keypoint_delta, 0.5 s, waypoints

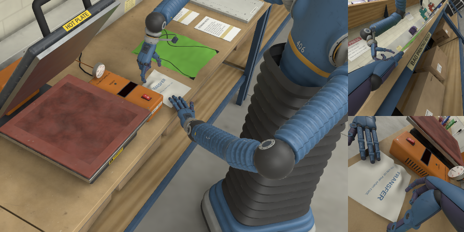R 37 1266 1648, 22 96 19, -55 29 -78, 63, tips 15 -13 141, 15 97 142, 7 34 80, -9 32 70. L 182 1364 1419, -13 90 41, 27 43 -86, 31, tips 62 -120 84, 26 -161 111, 2 -172 117, -18 -163 112. Camera 2157, 7 68 73, 99 -11 0

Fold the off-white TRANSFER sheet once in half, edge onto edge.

R499506499505495506501501500t500499500i500508500m500500500r500500500 L508504497500497505508512481i501502501m504516516r500500500
